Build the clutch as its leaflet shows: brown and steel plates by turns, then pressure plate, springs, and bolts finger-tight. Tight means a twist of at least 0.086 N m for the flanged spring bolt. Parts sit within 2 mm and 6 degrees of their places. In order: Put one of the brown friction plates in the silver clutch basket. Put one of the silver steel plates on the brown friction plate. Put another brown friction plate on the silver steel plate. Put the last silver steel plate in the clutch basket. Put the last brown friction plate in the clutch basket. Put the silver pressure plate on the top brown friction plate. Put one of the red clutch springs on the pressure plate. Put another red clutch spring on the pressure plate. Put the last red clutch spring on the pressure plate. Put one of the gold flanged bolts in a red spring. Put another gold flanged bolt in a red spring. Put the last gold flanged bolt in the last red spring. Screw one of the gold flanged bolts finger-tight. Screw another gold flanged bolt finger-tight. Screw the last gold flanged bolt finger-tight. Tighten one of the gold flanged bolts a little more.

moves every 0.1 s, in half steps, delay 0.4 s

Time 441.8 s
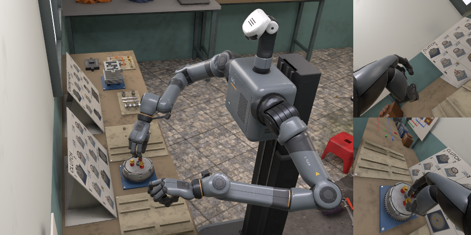C534 R470761576498600495457494410023t516527623i525566625m506566624r487540567e519721681 L490737485435576496575565504013t517474608i526433610m506456575r487460567e627723480

R502506500500516500500t501511497i499494498m500495498r500500498
Rt500503500i500497500m500496500r500500501
Rt500501501i500497501m500496501r500500501
Rt499498502i500499501m500497501r500500501
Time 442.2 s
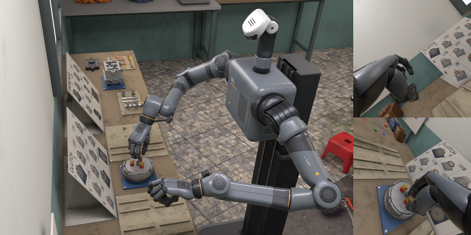C534 R469763576497600495445494416020t517528623i525564624m506565624r487540567e521725680 L490737485435576496576565504013t517474608i526433610m506456575r487460567e627723480

Rt500501501i500496500m500495500
Rt500504500i499494500m500499500
Rt500505500
Rt500501500i499494500
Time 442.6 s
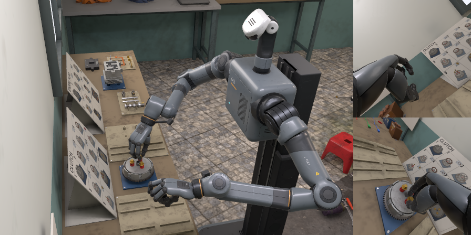C534 R470763576497600495440494421012t517532623i525560625m506560625r487540567e522727679 L490737485435576496576565504013t517474608i526433610m506456575r487460567e627723480

Rt501506498i500496498m500495498r500500499
R500502500500502500500r500500498
R500502500500516500500t501508498i500495498m500492498r500500497
R500502500500532498500t501509498m500493498
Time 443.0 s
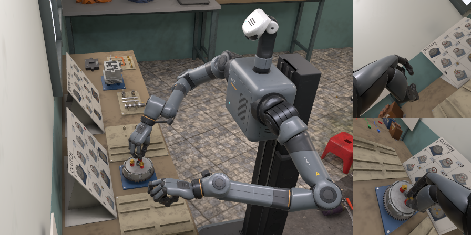C534 R470763576497600495440494420007t517535624i524556625m506560625r487540567e522727679 L490737485435576496575565504013t517474608i526433610m506456575r487460567e627723480

R500504500500552498500t501510497i500495498m500492497r500501498
R500506500502568498500t501511497i500495498r500501498
R498504500502572500500t502512496i500494498m500491496e509540445
R498506500502568500500t504513496r500500498
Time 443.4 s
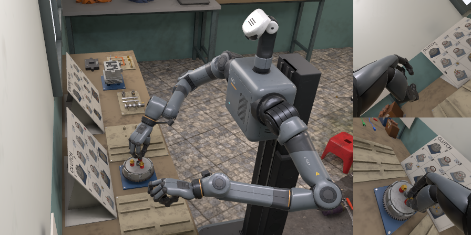C534 R469763575496600496433494426005t517535623i524555625m506559625r487540564e523728679 L490737485435576496575565504013t517474608i526433610m506456575r487460567e627723480

R498506502500556498500t505514496i499493498m500490496
R498506502500546498500t505516495m500489495
R498506502502544498500t505517494i499493497r500500499
R498506504502542498500t502518494m500488494
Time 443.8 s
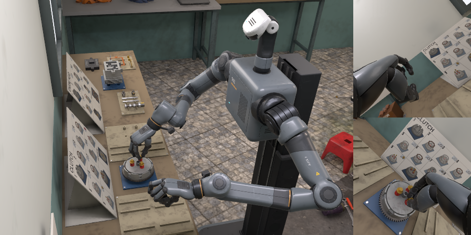C534 R470763575495600498409494460005t515536623i524554625m506559625r487541562e525737670 L490736485435576496575565504013t517474608i526433610m506456575r487460567e627723480

R499506506500542498500
R499506508500542498500t501518493i499492497m500488495r500501499e498510458 L500498504
R499506508500544498500t502519493m500487495e498506458
R499506508502540498500t503520492m500486494
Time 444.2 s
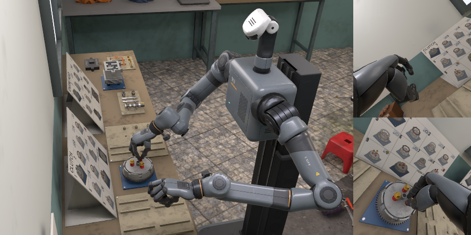C534 R469763574494600500400494500002t518537623i524552624m506559625r487541561e526742658 L490737485435576496576565504013t517474608i526433610m506456575r487460567e627723480

R499508508502526498500t503521492i499493497r500500499
R499508508t503522491i500494497m500484493
Rt504523491r500500499
Rt504524490i499493497r500500499
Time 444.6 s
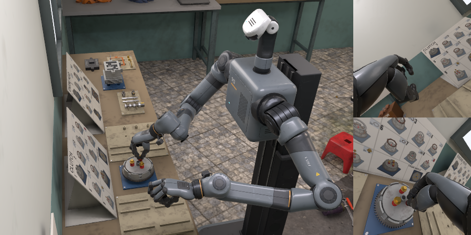C534 R469763574494600501405494531000t516537623i524548623m506560626r487542560e526744649 L490737485435576496575565504013t517474608i526433610m506456575r487460567e627723480

R500500502500500500500t504525489m500483492
Rt504526489i499493497m500482492r500501499
Rt505527488i499492496m500481491r500501499
hold
R500500500500500500500
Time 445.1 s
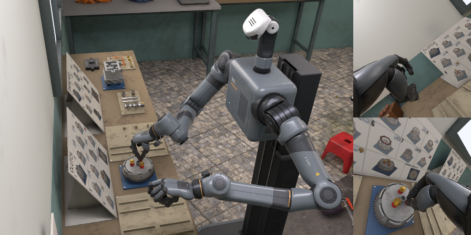C534 R469763574494600502407494537000t516537623i524547623m506560626r487542558e526744645 L490737485435576496575565504013t517474608i526433610m506456575r487460567e627723480

hold
hold
L500500500
Rt504526488i499493496r500500499
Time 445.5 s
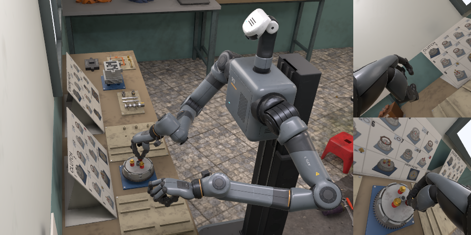C534 R469763574494600502407493537000t516537623i523547622m506560626r486543557e526744645 L490736485435576496575565504013t517474608i526433610m506456575r487460567e627723480

R500502504t502512495i500497498m500491496
R499506508498502498500t499498500i500501500m500499500r500500501
R497506508498502496500t499497500i500503501m500501500r500500501
Rt500498500i500504501m500502500
R499506506t500498500i500505501m500503500
R499506508t500497500i501506501m500504500
